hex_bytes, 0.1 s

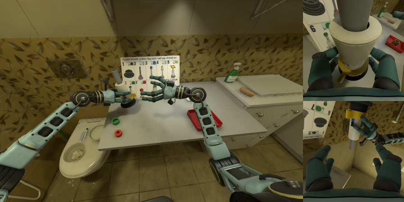R -14 279 415, -94 5 33, -32 15 -93, 104, tips 18 -61 131, 19 60 131, -19 60 131, -19 -60 131. L -153 364 466, 68 39 62, 72 -23 -65, 41, tips 19 30 131, 19 -27 130, -19 -43 130, -19 44 131. Base. Head -11 41. Camera 1322, 0 66 75, 100 0 0

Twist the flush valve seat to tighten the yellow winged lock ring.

7FB7FC7E37CC84856011C80080080080080080080080080080080080074E7F38598387DE87DC32800800800800800800800800800800800800800800800800800
